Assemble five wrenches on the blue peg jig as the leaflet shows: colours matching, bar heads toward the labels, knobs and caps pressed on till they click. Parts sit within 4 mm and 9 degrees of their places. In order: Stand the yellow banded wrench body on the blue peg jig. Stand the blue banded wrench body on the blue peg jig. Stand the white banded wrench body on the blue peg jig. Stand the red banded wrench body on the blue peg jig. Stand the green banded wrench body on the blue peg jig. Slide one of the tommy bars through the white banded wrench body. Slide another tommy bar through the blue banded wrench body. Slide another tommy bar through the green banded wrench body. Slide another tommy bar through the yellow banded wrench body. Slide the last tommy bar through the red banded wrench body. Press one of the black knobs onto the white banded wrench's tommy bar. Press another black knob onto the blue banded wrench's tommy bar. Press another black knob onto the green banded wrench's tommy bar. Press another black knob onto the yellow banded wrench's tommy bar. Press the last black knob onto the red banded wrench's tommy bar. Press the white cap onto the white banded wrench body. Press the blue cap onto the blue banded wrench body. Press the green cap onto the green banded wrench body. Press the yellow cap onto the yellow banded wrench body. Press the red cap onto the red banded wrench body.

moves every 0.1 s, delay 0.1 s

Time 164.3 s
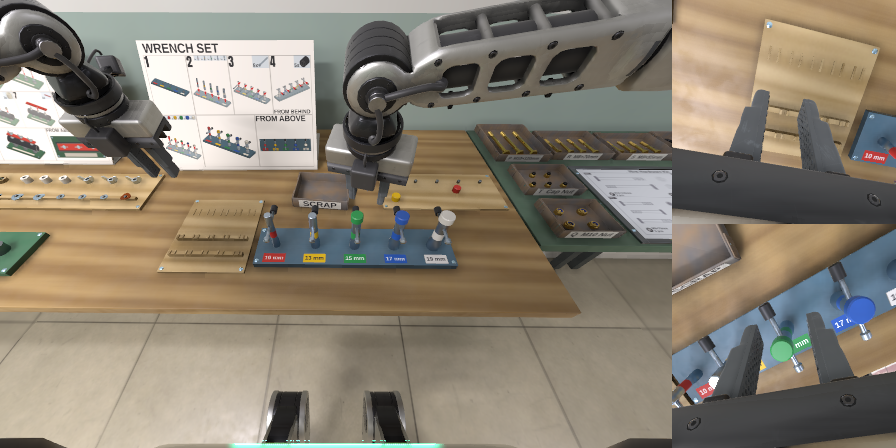C550 R518574329507597525596500471038e583511299 L425571338501598521600500499025e383517268 E500550

R534522547
R532534542
R527541535
R520541527
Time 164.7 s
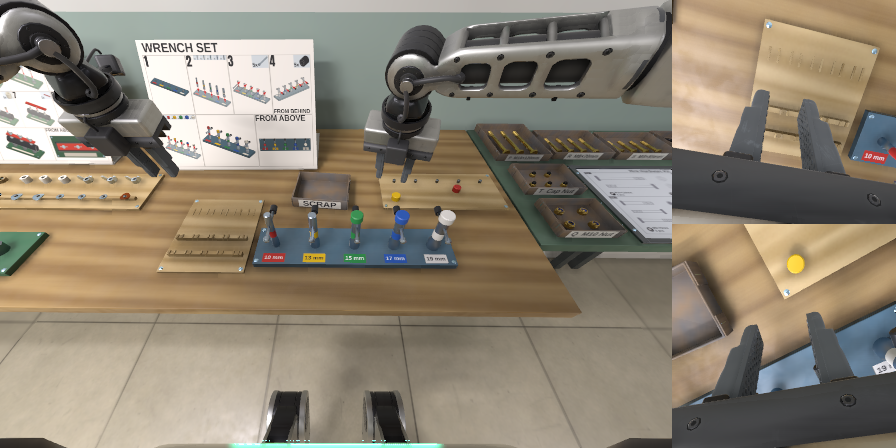C550 R533584350507597524596500471038e589519299 L425571338501598521600500499025e382517268 E500550

R513533518
R508522512
R504511506
hold
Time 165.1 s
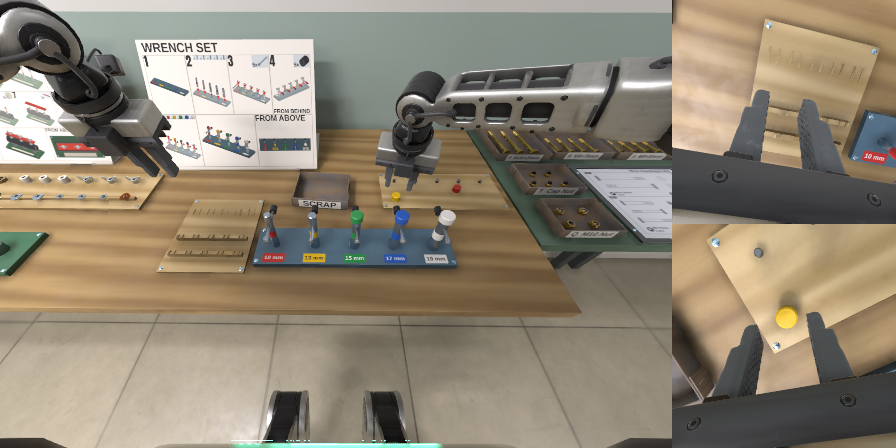C550 R539595357507597524596500471038e589524299 L425571338501598521600500499025e382517268 E500550

hold
hold
R500509500
R500518500
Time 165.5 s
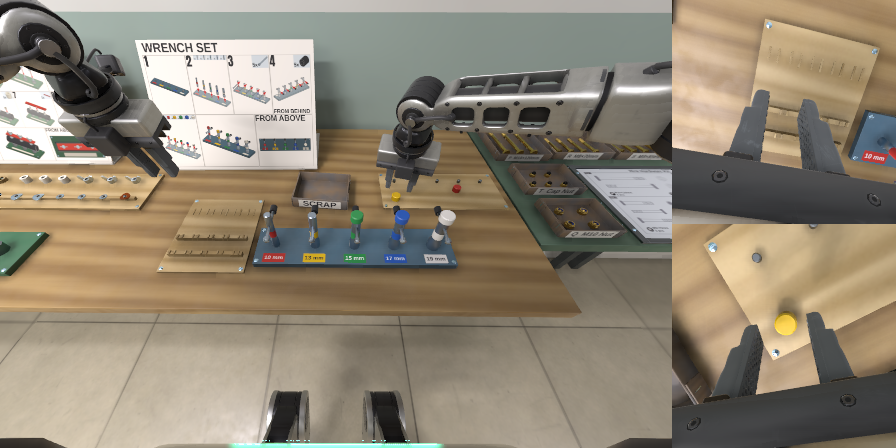C550 R539598358507597525596500471038e589526300 L425571338501598521600500499025e383517268 E500550

R500521500
R500517500
R500510500
R500504500
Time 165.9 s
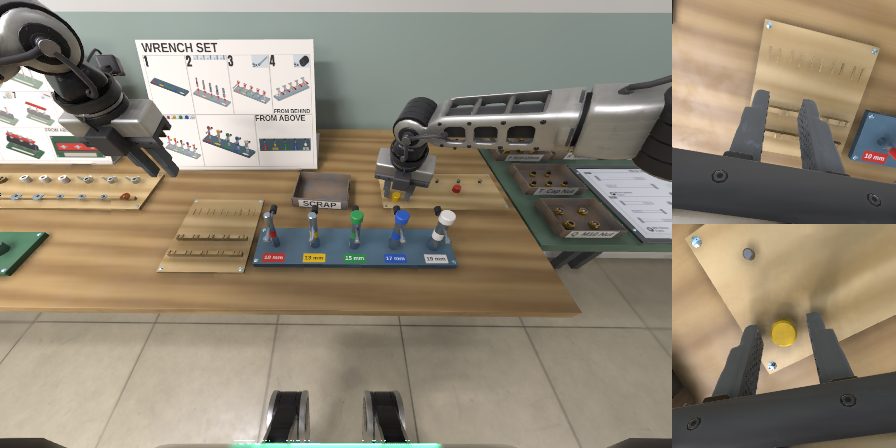C550 R539605358507597524596500471038e588529300 L425571338501598521600500499025e383517268 E500550

hold
hold
R500500500500500500462
hold
hold
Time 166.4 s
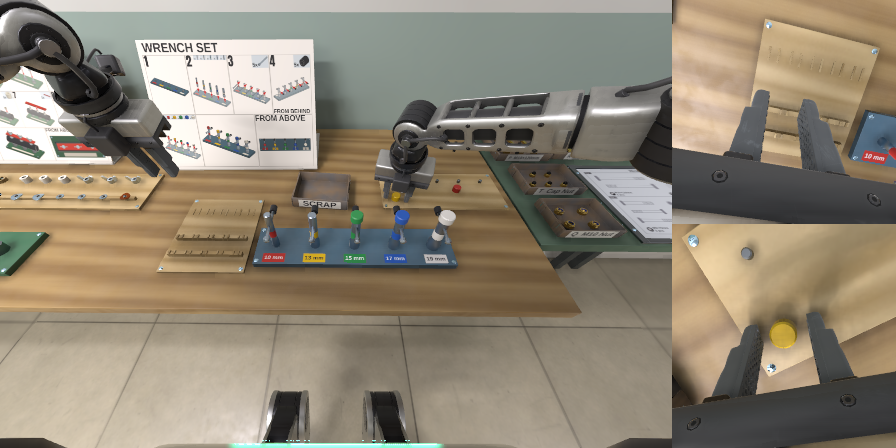C550 R539605358507597524596500471026e588529300 L425571338501598521600500499025e383517268 E500550

hold
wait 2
R499488499
R496476497
R484468488
